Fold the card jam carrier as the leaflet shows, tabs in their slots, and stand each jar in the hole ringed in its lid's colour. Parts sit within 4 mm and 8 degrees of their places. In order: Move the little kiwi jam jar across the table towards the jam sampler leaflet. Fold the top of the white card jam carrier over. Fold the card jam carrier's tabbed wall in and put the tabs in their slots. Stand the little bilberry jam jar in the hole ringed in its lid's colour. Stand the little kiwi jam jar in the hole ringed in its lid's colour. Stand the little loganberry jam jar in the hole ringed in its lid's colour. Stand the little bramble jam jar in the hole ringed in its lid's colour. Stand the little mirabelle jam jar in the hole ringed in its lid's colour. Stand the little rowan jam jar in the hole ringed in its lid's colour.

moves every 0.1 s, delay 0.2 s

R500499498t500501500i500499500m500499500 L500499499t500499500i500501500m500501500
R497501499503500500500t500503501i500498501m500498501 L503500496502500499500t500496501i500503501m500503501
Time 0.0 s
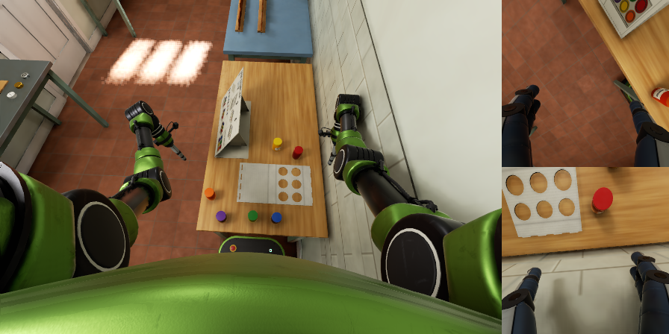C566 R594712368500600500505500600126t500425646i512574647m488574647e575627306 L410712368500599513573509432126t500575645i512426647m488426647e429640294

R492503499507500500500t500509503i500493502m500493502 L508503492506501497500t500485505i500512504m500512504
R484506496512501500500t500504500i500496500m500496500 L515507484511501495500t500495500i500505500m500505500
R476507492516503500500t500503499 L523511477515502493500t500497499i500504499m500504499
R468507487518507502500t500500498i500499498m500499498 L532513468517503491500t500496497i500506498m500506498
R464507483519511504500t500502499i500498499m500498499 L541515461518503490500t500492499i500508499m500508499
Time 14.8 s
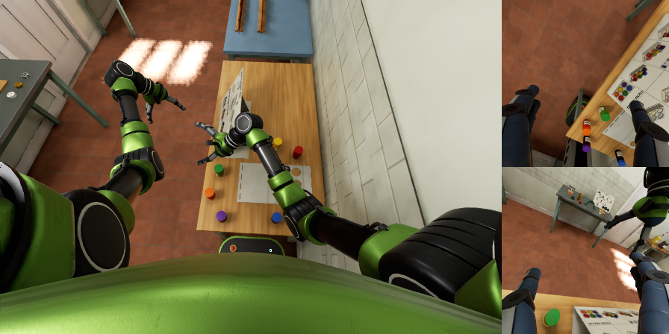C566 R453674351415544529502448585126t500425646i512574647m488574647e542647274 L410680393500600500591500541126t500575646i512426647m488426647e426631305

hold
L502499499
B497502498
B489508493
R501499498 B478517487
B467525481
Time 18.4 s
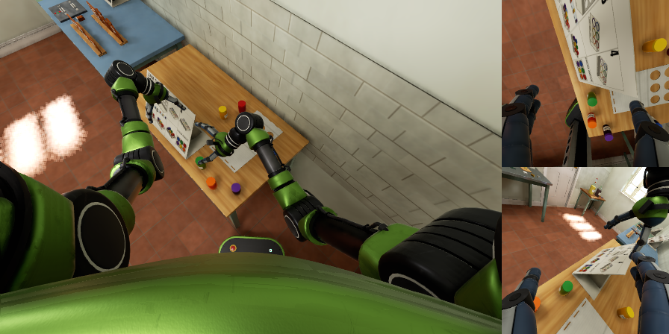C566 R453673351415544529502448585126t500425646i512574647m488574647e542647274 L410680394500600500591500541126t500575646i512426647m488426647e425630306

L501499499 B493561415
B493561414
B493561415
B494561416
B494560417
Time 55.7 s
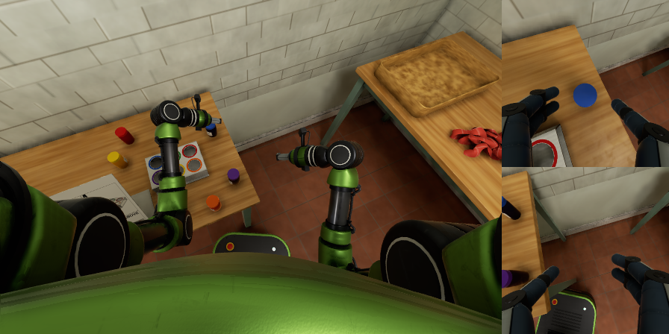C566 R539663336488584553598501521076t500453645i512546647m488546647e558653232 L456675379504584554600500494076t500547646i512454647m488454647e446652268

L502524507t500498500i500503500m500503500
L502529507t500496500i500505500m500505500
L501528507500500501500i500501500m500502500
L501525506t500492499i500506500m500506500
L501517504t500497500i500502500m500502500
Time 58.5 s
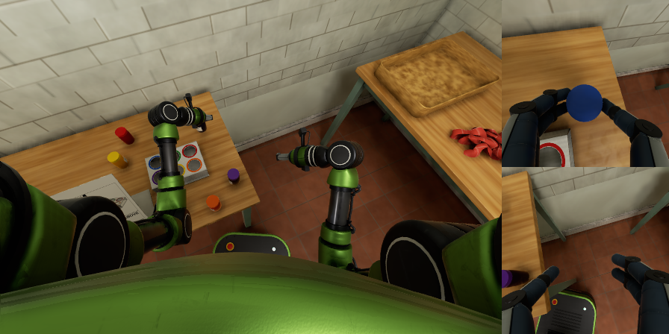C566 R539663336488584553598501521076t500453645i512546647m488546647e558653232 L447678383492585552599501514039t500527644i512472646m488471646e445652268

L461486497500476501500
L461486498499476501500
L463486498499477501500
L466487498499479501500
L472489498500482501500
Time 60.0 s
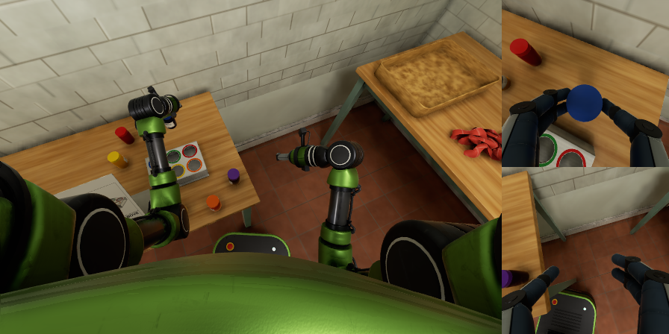C566 R539663336488584553598501521076t500453645i512546647m488546647e558653232 L417668382462585535572504569039t500527644i512472646m488471646e443651271

B506464549
B508456559
Lt500481494m500519495 B509451567
B510449571
B510449571
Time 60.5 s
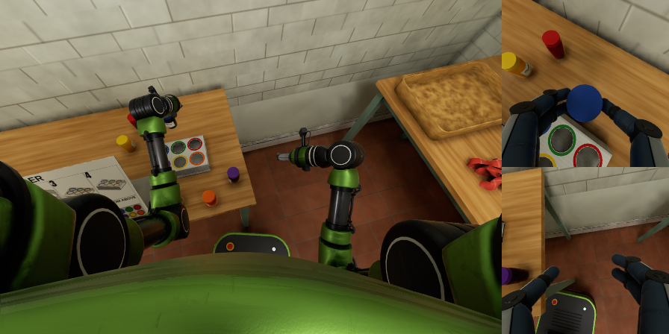C566 R540663336488584553598501521076t500453645i512546647m488546647e555653231 L417668382462585535572504569039t500527644i512472646m488471646e442651273

B510452568
B508457561
B507464551
B505472538
B503483524
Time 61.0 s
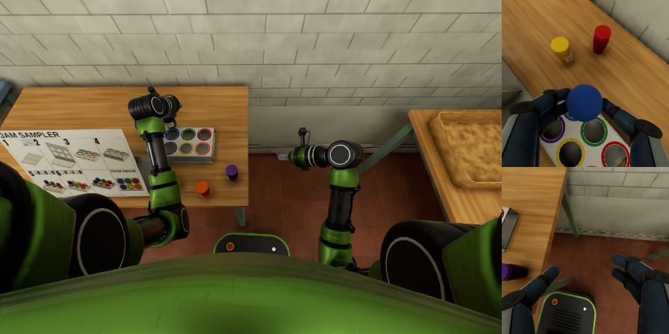C566 R539664336488584553598501521076t500453645i512546647m488546647e555653231 L416668382461585535572504569039t500527644i512472646m488471646e441651272

hold
hold
hold
hold
hold
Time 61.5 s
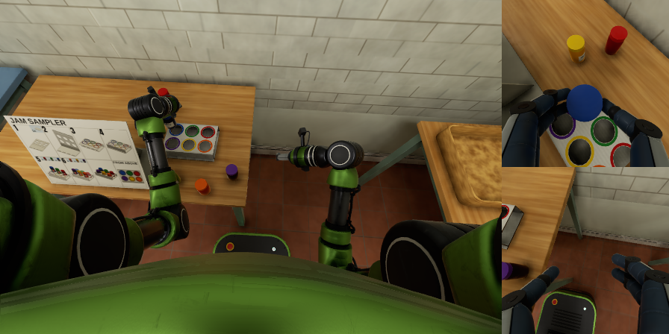C566 R539663336488584553598501521076t500453645i512546647m488546647e558653232 L417668382462585535572504569039t500527644i512472646m488471646e443651271

hold
hold
hold
hold
L504503498500501500500
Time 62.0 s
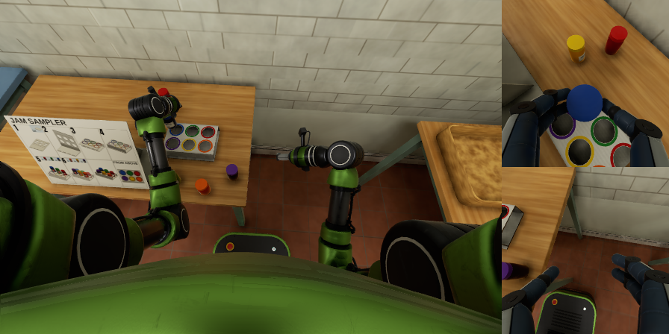C566 R539663336488584553598501521076t500453645i512546647m488546647e557653232 L417668382461585535572504569039t500527644i512472646m488471646e443651271

L508509497500502500500
L509515497
L506517498
L503513498
hold
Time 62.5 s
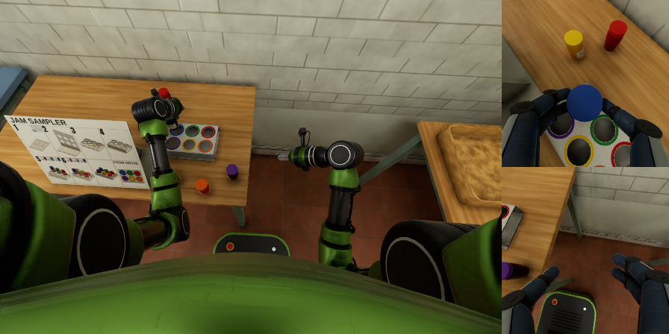C566 R539663336488584553598501521076t500453645i512546647m488546647e558653232 L418671381462585536573504568039t500527644i512472646m488471646e444651270

hold
hold
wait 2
L500500499
L500501499
L500503499
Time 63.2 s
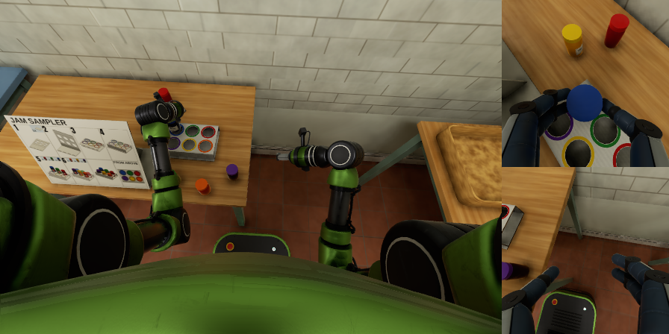C566 R539663336488584553598501521076t500453645i512546647m488546647e558653232 L419674381462585536573504568039t500527644i512472646m488471646e444652268

L500504499
L500505499
L501505499
L501506499
L501506499
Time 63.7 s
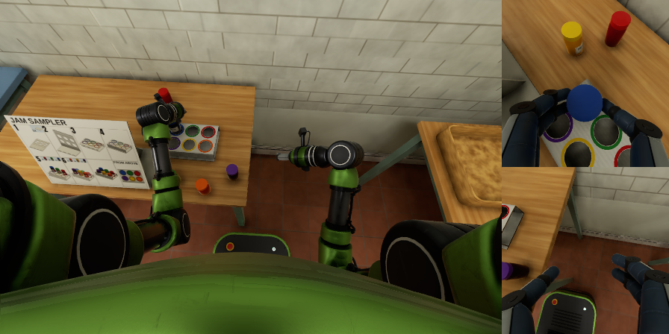C566 R539663336488584553598501521076t500453645i512546647m488546647e558653232 L419676381462585536573504568039t500527644i512472646m488471646e444652268

L500507499
L500506499
L500506499
L500506499
L501506498
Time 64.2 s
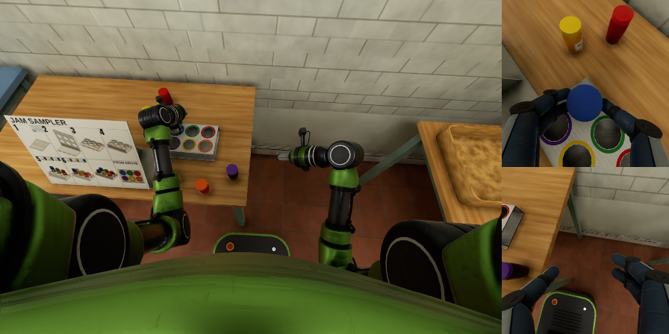C566 R539663336488584553598501521076t500453645i512546647m488546647e558653232 L419680381462585536573504568039t500527644i512472646m488471646e444652267

L501506498
L501506499
L500506499
L500506499
L500506499
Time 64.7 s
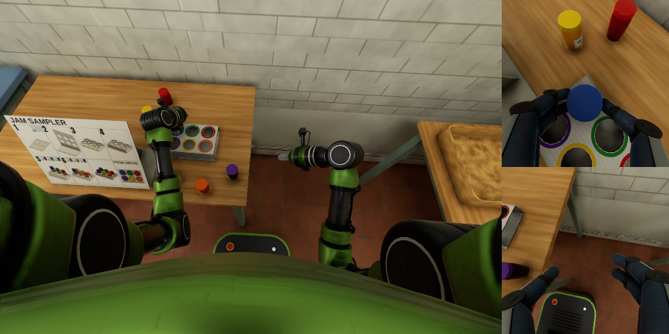C566 R539663336488584553598501521076t500453645i512546647m488546647e558653232 L419683381462585536573504568039t500527644i512472646m488471646e444652266

L500506499
L500507499
L500507499
L501506499
L501505499
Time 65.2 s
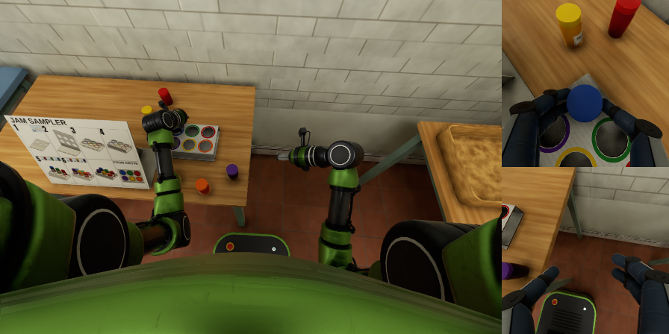C566 R539663336488584553598501521076t500453645i512546647m488546647e558653232 L419686381462585536573504568039t500527644i512472646m488471646e445652266

L501503499
hold
hold
L500501499t500486497i500513497m500515496
Lt500495499i500504499m500505499
Lt500501500i500499500m500499500
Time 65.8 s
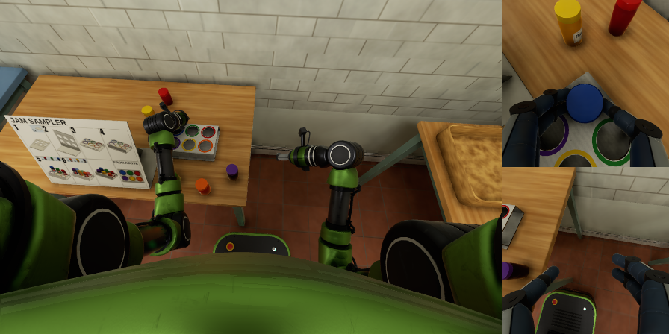C566 R539663336488584553598501521076t500453645i512546647m488546647e558653232 L419687381462585536573504568039t500527644i512472646m488471646e445652266

Lt500502500i500498500m500498500
Lt500503500i500497500m500497500
Lt500504500i500496500m500496500
Lt500509500i500493500m500493500
Lt500507500m500495500
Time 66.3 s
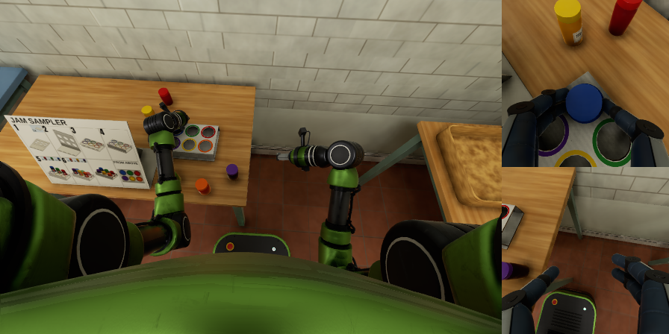C566 R539663336488584553598501521076t500453645i512546647m488546647e558653232 L419688381462585536573504568044t500530645i512469646m488468647e445652266

Lt500505501i500496500
Li500499500
L500498499
L500490498
L501480494t500502500i500499500m500499500
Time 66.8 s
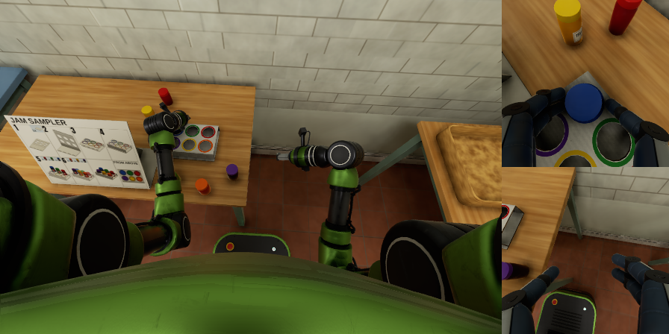C566 R539663336488584553598501521076t500453645i512546647m488546647e558653232 L419688381462585536573504568058t500538645i512463646m488463647e445652266

L503473481501497500500
L505472465501493500500t500503500i500497500m500497500
L508478448501489499500
L509485437501487499500t500504500i500496500m500496500
L510490430501485499500t500503500
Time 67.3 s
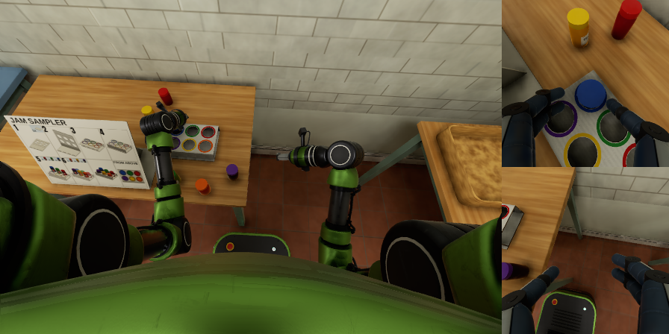C566 R539663336488584553598501521076t500453645i512546647m488546647e558653232 L420680374461585535570503571061t500540646i512461646m488462647e445653262

L510492428500485499500t500504500i500496500m500496500
L510493428500484499500
L509494428500485499500t500503500i500496500m500496500
L509494431501485500500
L508494436501486500500t500503500m500497500
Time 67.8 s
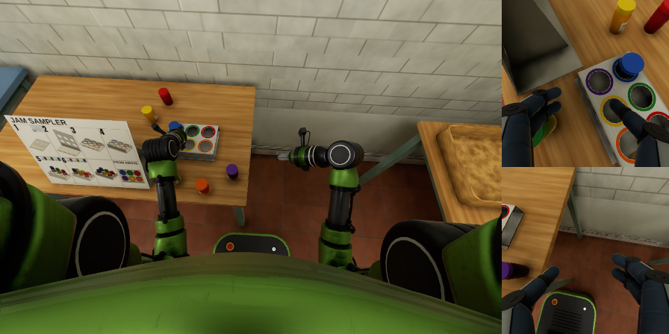C566 R539663336488584553598501521076t500453645i512546647m488546647e558653232 L424676347456586527555501584070t500544646i512457646m488457647e450653238

L507495447501489500500t500502500
L506496459500491500500
L503497474
hold
hold
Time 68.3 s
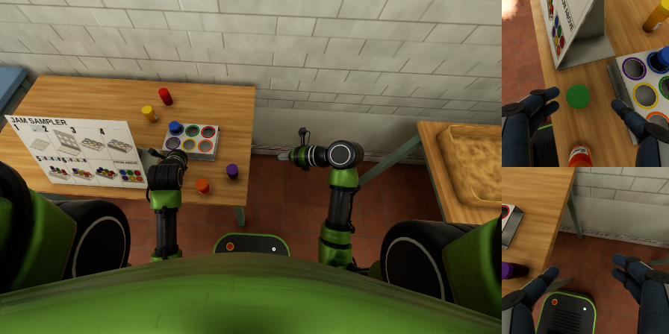C566 R539663336488584553598501521076t500453645i512546647m488546647e557653233 L427674326453585521541500591075t500547646i512455646m488454647e450647214

hold
hold
L498508500i500501500
L495517500t500496500i500504500m500504500
L493526500500499499500t500497500
L491530501t500496500
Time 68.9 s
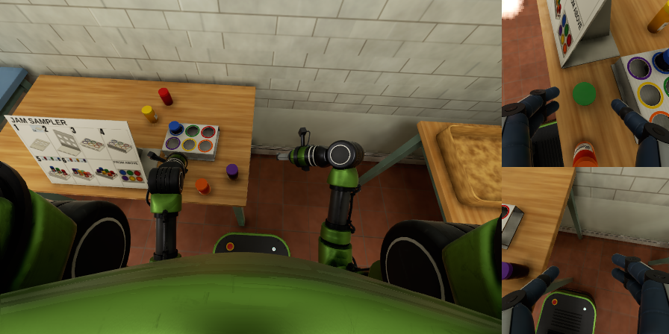C566 R539663336488584553598501521076t500453645i512546647m488546647e558653232 L427675323452585520539500592076t500547646i512455646m488454647e449646211

L491530501t500488499i500509500m500509500
L492527501501500500500t500498500i500502500m500502500
L495518500t500489499i500509500m500509500
Lt500503500i500498500m500499500
hold
